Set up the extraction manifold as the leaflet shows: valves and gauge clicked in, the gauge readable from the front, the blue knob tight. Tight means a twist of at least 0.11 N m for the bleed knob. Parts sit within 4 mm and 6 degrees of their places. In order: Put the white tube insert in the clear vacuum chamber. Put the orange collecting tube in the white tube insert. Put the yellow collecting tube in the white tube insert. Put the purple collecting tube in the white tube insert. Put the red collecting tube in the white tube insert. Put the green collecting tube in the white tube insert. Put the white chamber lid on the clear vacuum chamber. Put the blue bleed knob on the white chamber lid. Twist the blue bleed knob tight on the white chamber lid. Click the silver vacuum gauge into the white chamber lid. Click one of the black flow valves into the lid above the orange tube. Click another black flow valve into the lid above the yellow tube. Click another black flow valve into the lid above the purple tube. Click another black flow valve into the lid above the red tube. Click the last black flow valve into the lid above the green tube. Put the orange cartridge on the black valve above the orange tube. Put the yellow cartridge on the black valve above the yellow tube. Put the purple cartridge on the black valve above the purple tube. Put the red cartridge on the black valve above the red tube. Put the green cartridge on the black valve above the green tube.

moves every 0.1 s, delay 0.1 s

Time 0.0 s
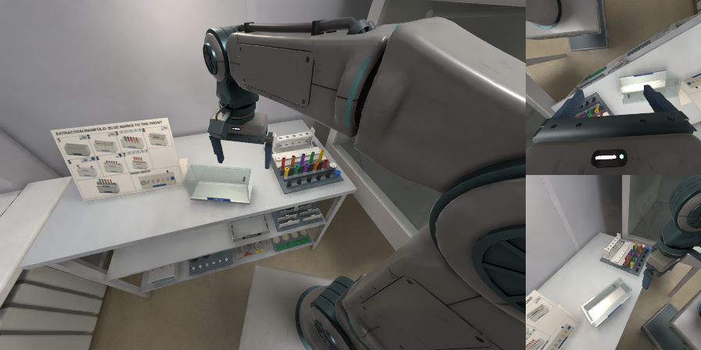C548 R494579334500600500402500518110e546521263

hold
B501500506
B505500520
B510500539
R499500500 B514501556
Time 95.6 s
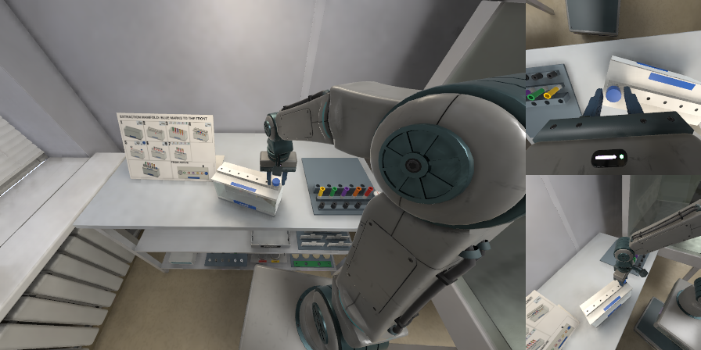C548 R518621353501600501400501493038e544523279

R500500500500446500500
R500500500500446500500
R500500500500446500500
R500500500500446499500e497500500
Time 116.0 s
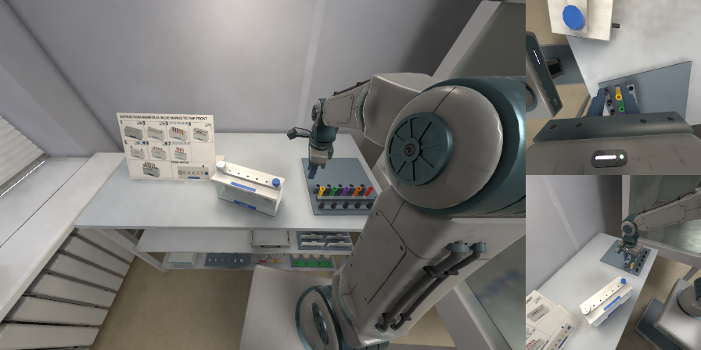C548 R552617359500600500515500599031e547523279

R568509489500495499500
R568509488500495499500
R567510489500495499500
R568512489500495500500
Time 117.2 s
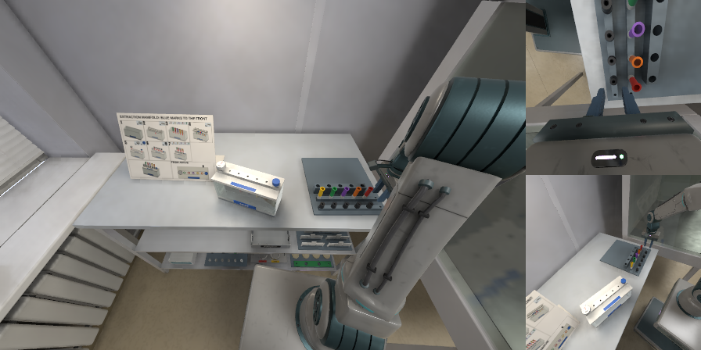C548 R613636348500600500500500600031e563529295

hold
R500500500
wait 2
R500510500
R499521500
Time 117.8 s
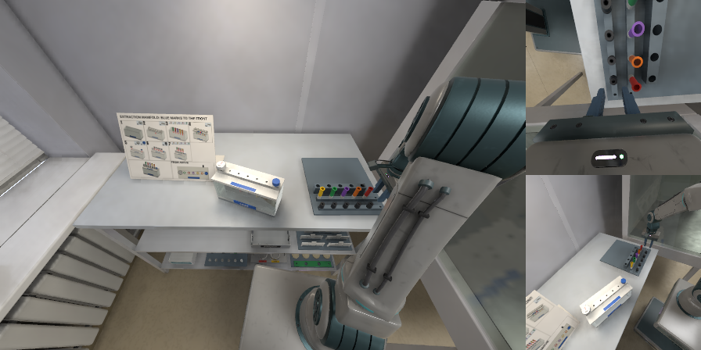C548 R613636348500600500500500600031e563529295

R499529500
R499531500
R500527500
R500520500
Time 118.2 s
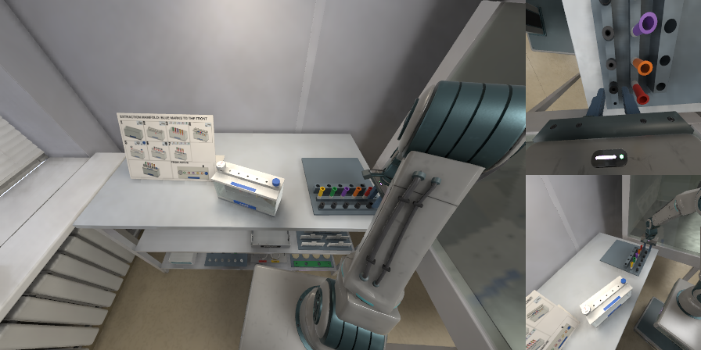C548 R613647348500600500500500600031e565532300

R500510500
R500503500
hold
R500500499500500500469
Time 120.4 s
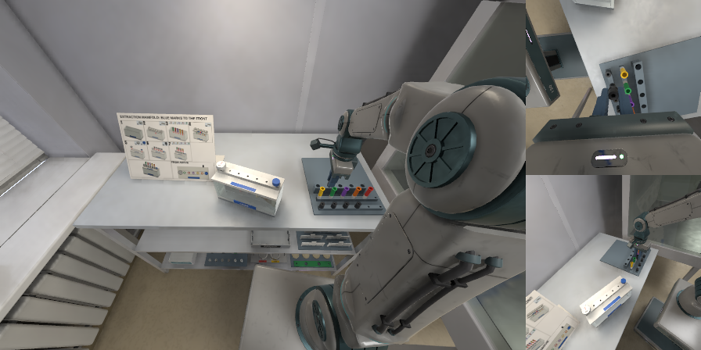C548 R563620352501600500518500598017e550523276

R438481504500506501500
R438481505500506501500
R438483505500507501500
R438485505500508501500
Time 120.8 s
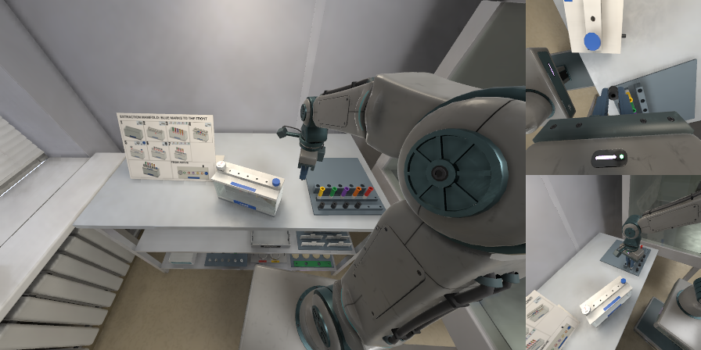C548 R537612354500600500527500596017e547522273

R439490505500508500500
R446502504500506500500
R457513503
R475519502500501501500
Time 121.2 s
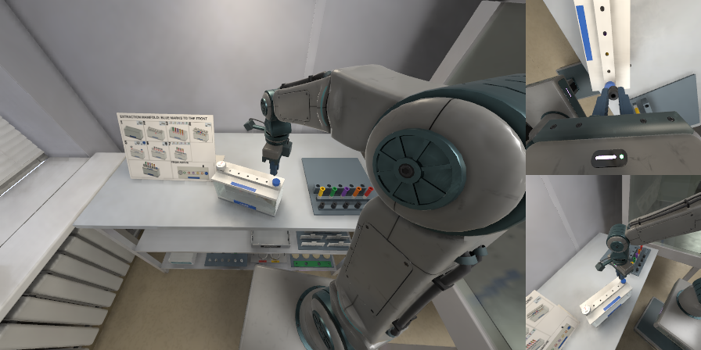C548 R514610356501600500536500593017e542523277

R490519501
R499513500
hold
hold
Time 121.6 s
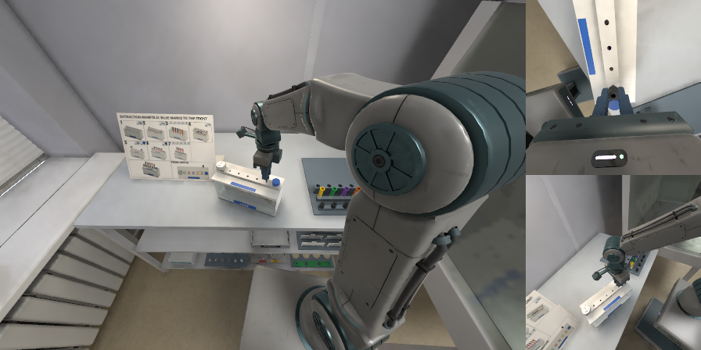C548 R509617357500600500537500593017e539524282

hold
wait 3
R500501500
R500503499
R499505499
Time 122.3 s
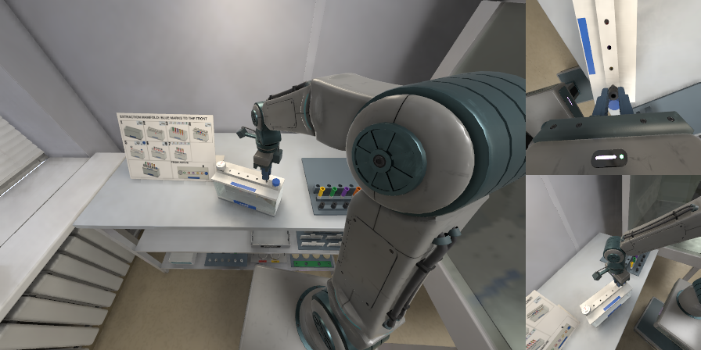C548 R509617357500600500537500593017e539524282

R499505500500501500500
R500505500
R501505500
R500506500
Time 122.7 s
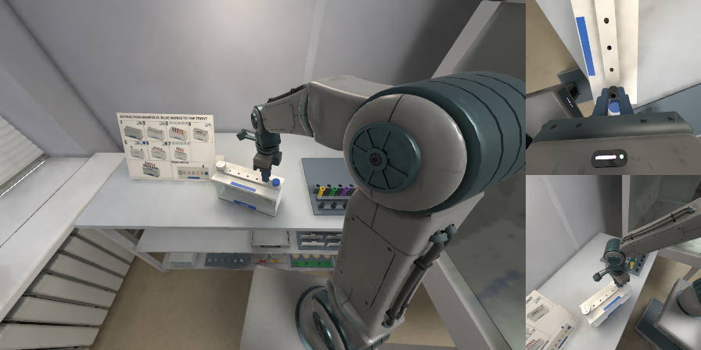C548 R509619356500600500538500593017e539524282

R500506500
R500507500
R500507500
R500508500
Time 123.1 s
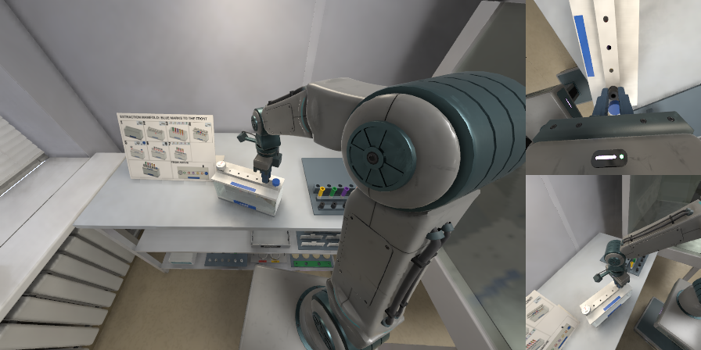C548 R509620357500600500538500593017e539525283

R500509500
hold
R500503500
R500501500
hold
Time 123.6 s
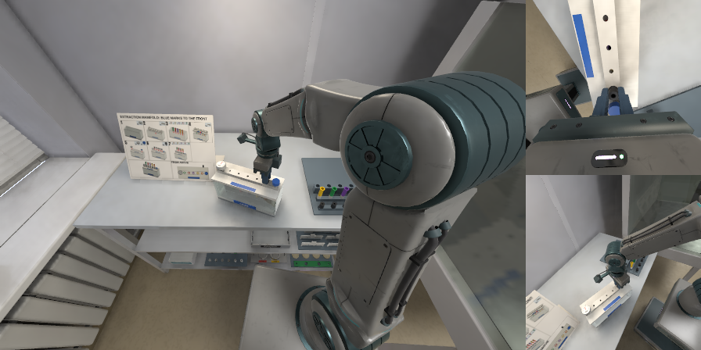C548 R509622357500600500538500593017e538525284

hold
R500501500500500500515
R500501500500500500512
hold
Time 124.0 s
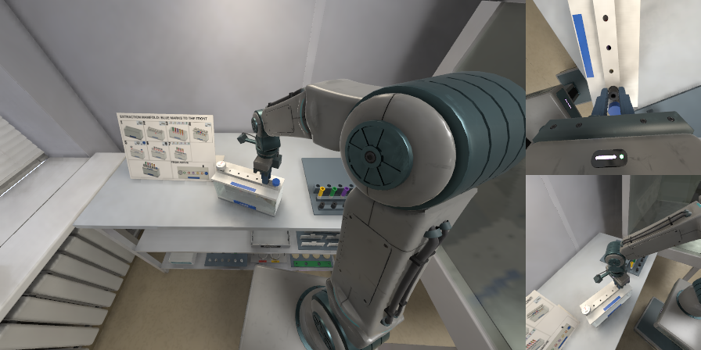C548 R509622356500600500538500593031e538525283

hold
R500495500
R500484500
R506477500500499500500
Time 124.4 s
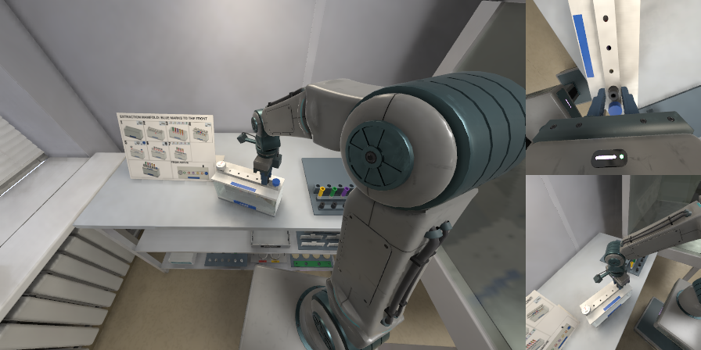C548 R509620356500600500538500593029e539525283

R520479498
R537488497500497500500
R553500496500494500500
R564508495500491500500
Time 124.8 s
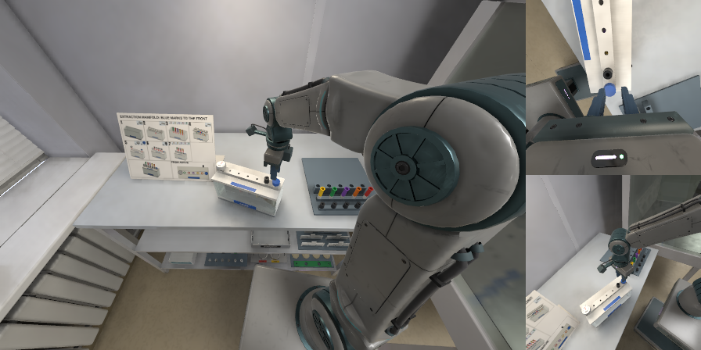C548 R520614355500600500535500594029e542523278

R567513495500491500500
R567516494500492500500
R567516494500492499500
R567516494500492499505
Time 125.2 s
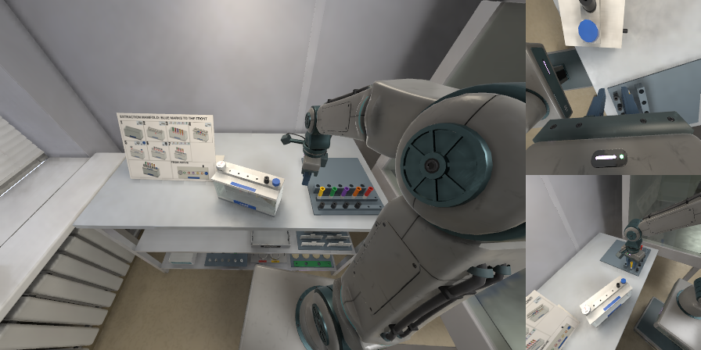C548 R547619353499600500523500597029e547522274

R567516494500492499500
R566517495500492499497
R566517495500492499500
R565517494500492500500
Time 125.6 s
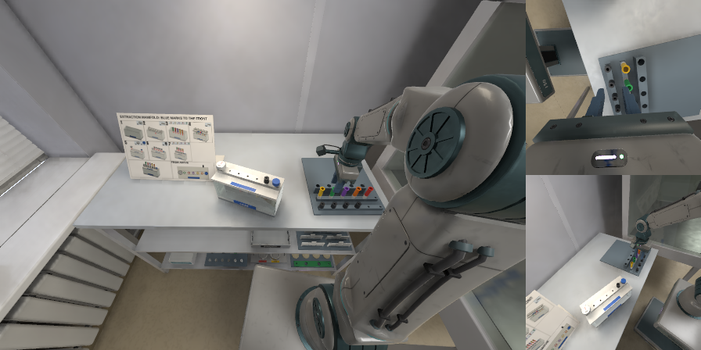C548 R574626351500600500511500599031e551523278

R561518494500491500500
R552518495500493499500
R536516498500496499500e508507521
R520512498
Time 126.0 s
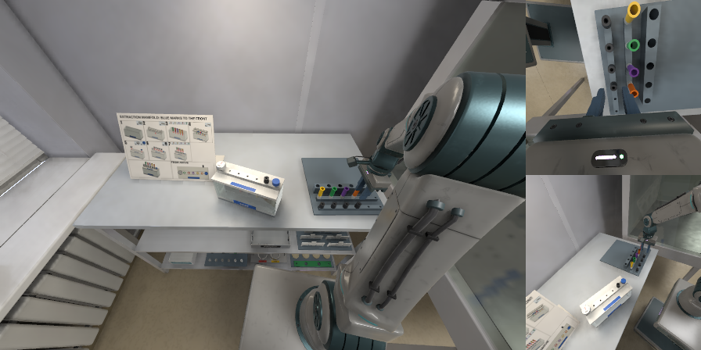C548 R598633348500600500501500600031e556526287

R508506500
hold
hold
hold
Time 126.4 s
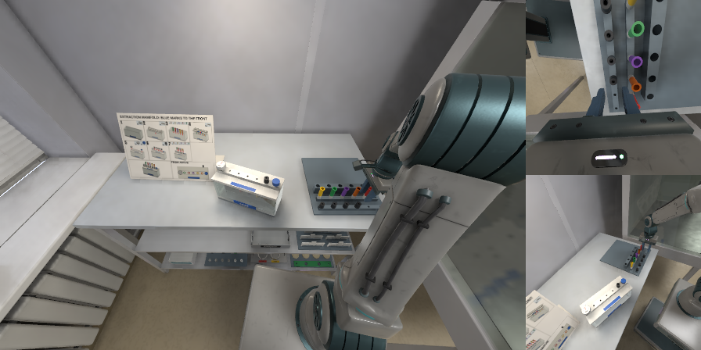C548 R601636348500600500500500600031e557527291

hold
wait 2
R500510500
R500521499
R500529499
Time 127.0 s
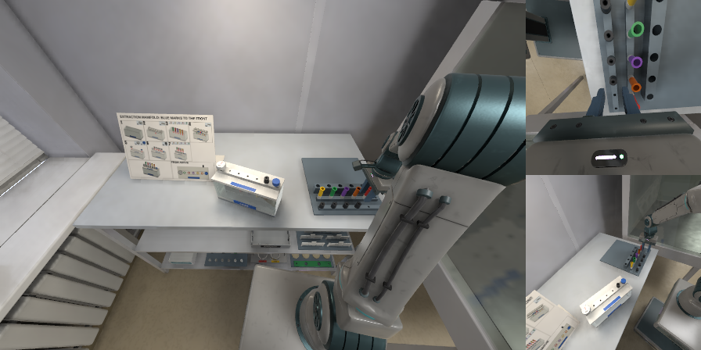C548 R601637348500600500500500600031e558527292

R499530500
R499526500
R500520500
R500511499500500500500
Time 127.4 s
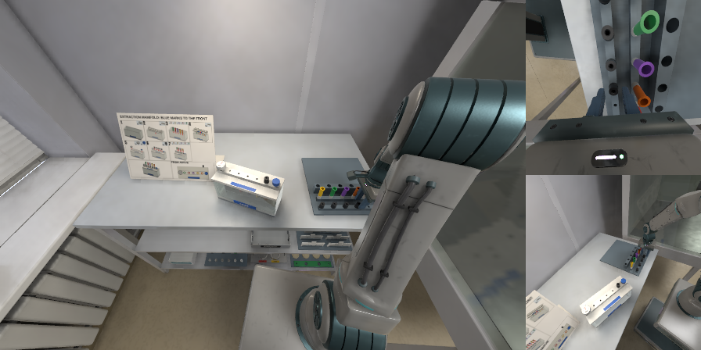C548 R601649348500600500500500600031e560530299

hold
R500500500
R500499500500500500469
hold
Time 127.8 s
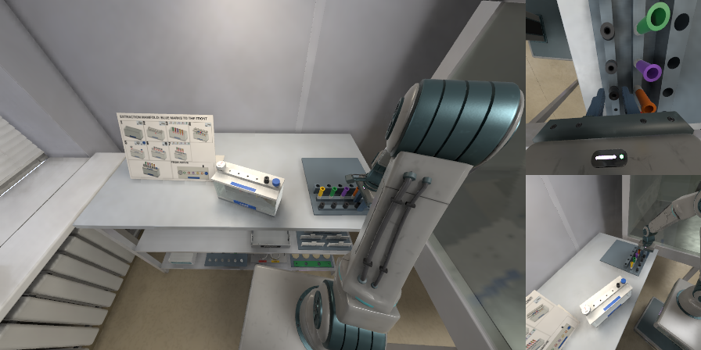C548 R601651348500600500500500600031e560531301

hold
hold
hold
hold
R500487500
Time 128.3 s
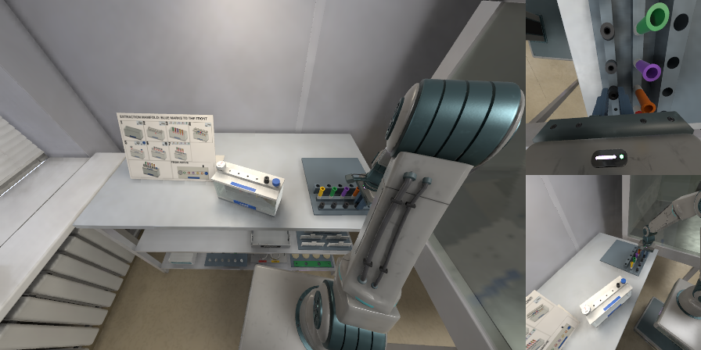C548 R601651348500600500500500600017e560531301

R498474501
R488462502
R474459503500501500500
R459461505500504500500
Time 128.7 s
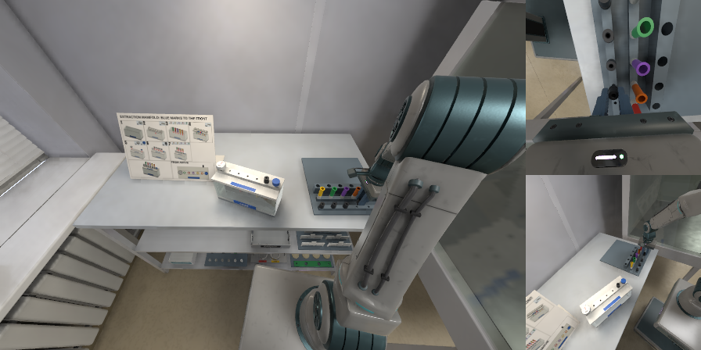C548 R599642348500600500500500600017e558528295

R448467506500507500500
R442473507499507500500
R439476507499507500500
R438478507500507501500
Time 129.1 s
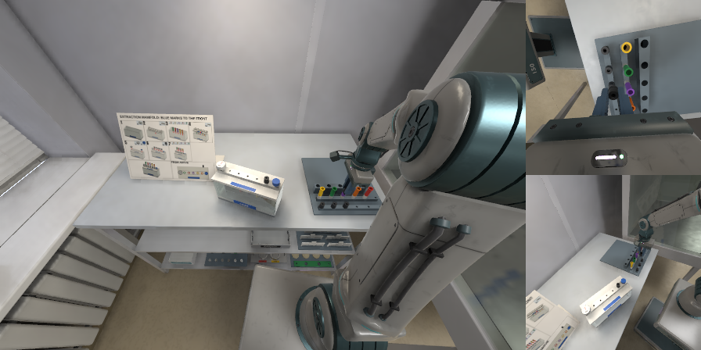C548 R579628351501600500508500600017e551524282

R438479507500507501500
R438480507500507501500
R438480507500507501500
R438479507500506501500
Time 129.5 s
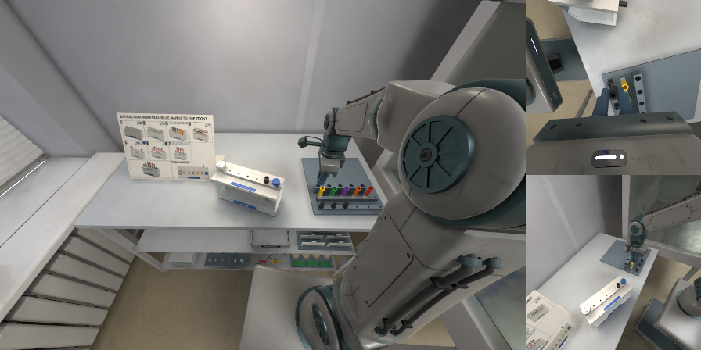C548 R554619354501600500518500598017e548522275

R438479507500506500500
R438480507500507500500
R438481507500507501500
R438485507500508501500
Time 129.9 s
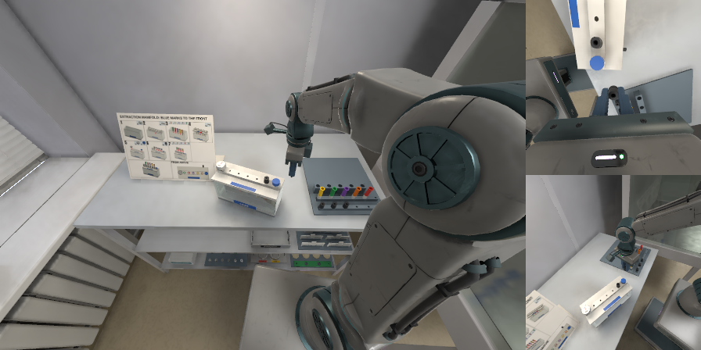C548 R528610357501600500527500596017e544523276

R440493506500508500500
R452508505500505500500
R467521503
R484525502
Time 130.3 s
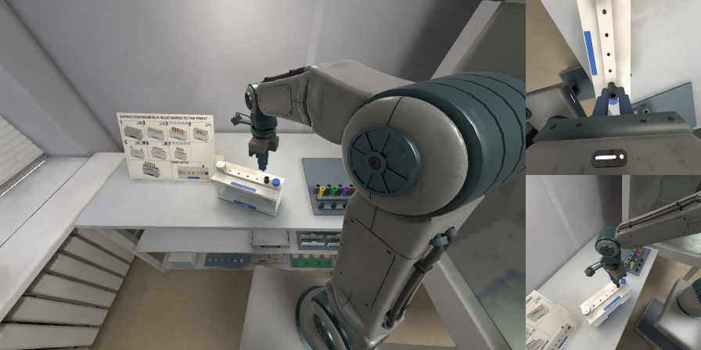C548 R505608359501600500536500593017e538525282

R495522500
R501513500
hold
hold
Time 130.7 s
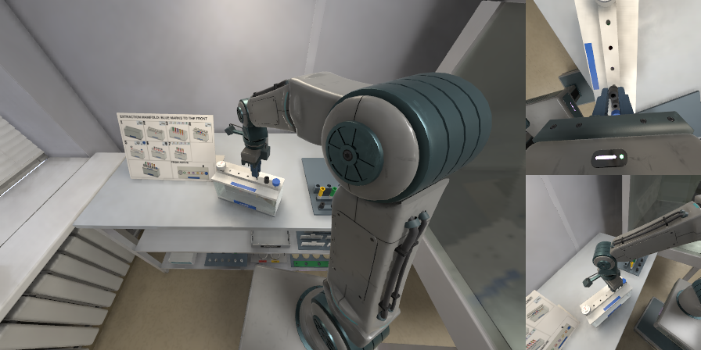C548 R500616360500600500537500593017e535526286

hold
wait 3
R500501500500501500500
R500502500
R500504500
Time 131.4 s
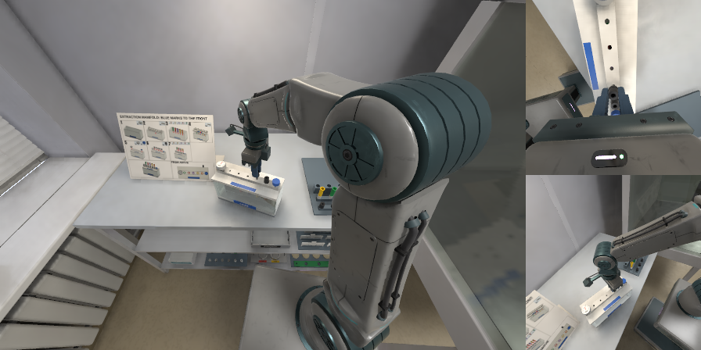C548 R501617360500600500537500593017e535526286

R500505500
R500505500
R500505500
R500505500
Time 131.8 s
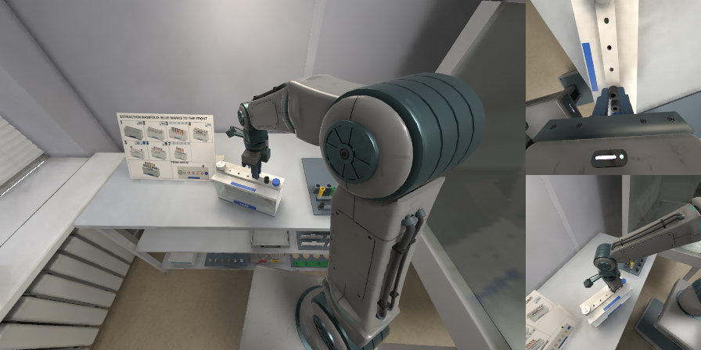C548 R501618360500600500537500593017e534526287

R500506500
R500507500
R500507500
R500508500
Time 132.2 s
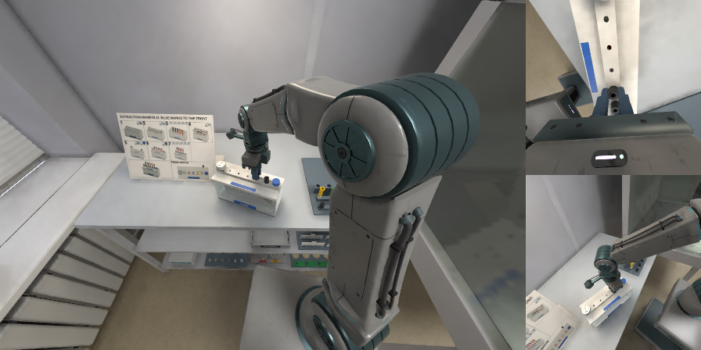C548 R501620360500600500537500593017e534526287

R500509500
hold
R500502500
R500500500
hold
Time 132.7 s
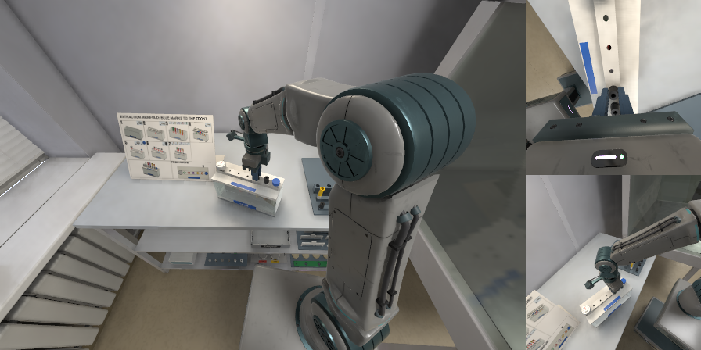C548 R501621360500600500537500593017e534527288

hold
R500500500500500500515
R500500500500500500512
hold
hold
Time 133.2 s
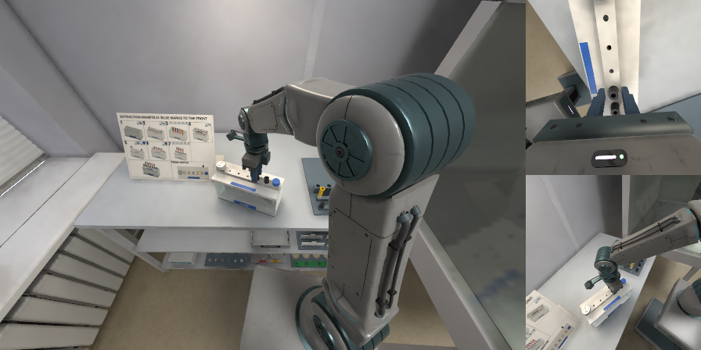C548 R501621360500600500537500593029e534527288

R500495500
R500483500
R507473499
R521472497500498500500
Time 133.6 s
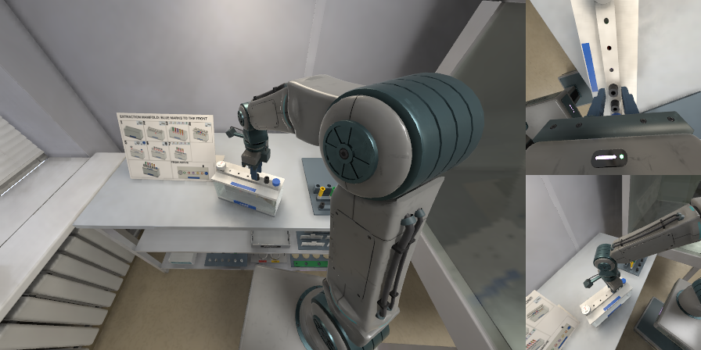C548 R501617360500600500537500593029e534526287

R538480496500496500500
R553495494500493500500
R562507492500492500500
R565515491500492500500
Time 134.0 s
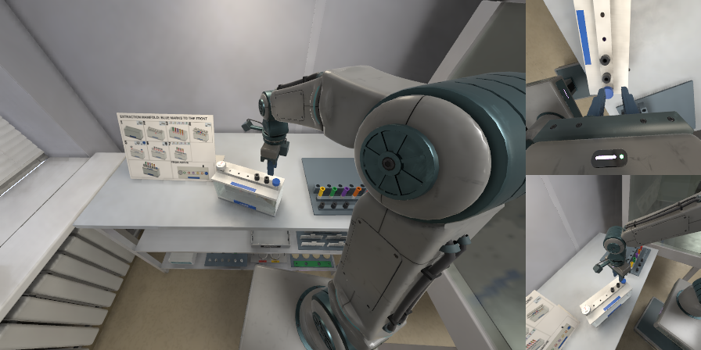C548 R518611358500600500531500595029e540524280

R564518492500492500505
R564519492500492500500
R564520492500492499500
R564520492500492499497
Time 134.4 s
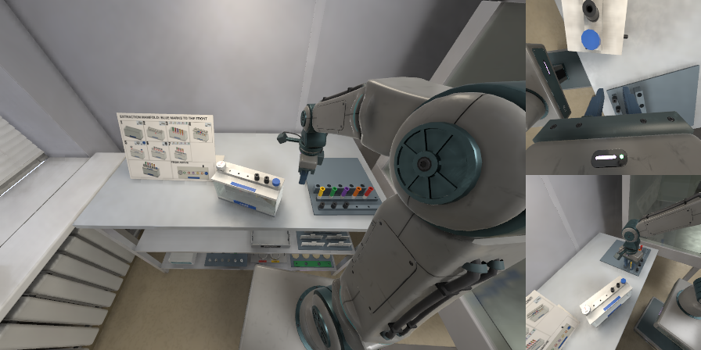C548 R544619354499600500520500598034e546522275

R564519492500492499500
R564519492500492500500
R562520492500492500500
R557521493500492499500
